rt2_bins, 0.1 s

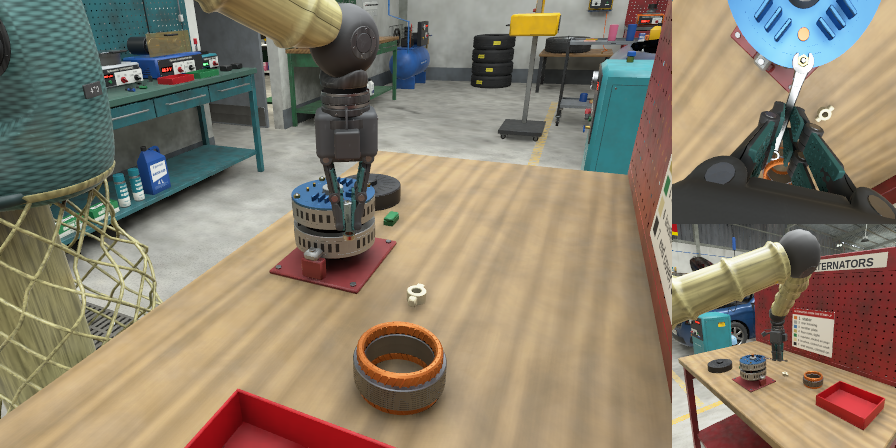R 753 -336 152, -1 0 -100, 99 10 -1, 10. Camera 802 -954 424, -10 90 -42, 100 9 -4

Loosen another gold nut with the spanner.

0 134 130 128 128 127 150 254
